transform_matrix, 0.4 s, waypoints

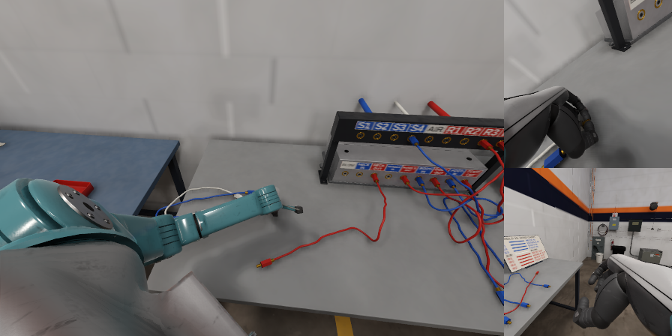R 395 -476 1065, 68 22 -70, 52 -81 25, 17, tips 17 24 106, 17 69 108, 6 43 74. L 512 309 817, 11 -9 -99, -76 -65 -2, 0, tips 18 -39 105, 20 -56 107, 7 -45 63. Base. Head 42 42. Camera 105 56 1450, 55 50 -67, 67 -74 0
right matrix: 0.519 0.522 0.677 0.395 0.538 -0.815 0.216 -0.476 0.665 0.252 -0.703 1.065; gripper: 0.017; thumb: 0.017 0.024 0.106; index: 0.017 0.069 0.108; middle: 0.006 0.043 0.074
left matrix: 0.639 -0.762 0.106 0.512 -0.757 -0.647 -0.087 0.309 0.135 -0.024 -0.991 0.817; gripper: 0.000; thumb: 0.018 -0.039 0.105; index: 0.020 -0.056 0.107; middle: 0.007 -0.045 0.063
base: 0.000 0.000 0.000
head: 0.735 0.734

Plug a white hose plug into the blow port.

right matrix: 0.519 0.521 0.677 0.394 0.535 -0.816 0.217 -0.475 0.666 0.250 -0.703 1.064; thumb: 0.016 0.025 0.107; index: 0.017 0.070 0.108; middle: 0.006 0.044 0.074
left matrix: 0.637 -0.762 0.119 0.515 -0.756 -0.647 -0.099 0.306 0.152 -0.027 -0.988 0.817; thumb: 0.019 -0.047 0.101; index: 0.021 -0.047 0.102
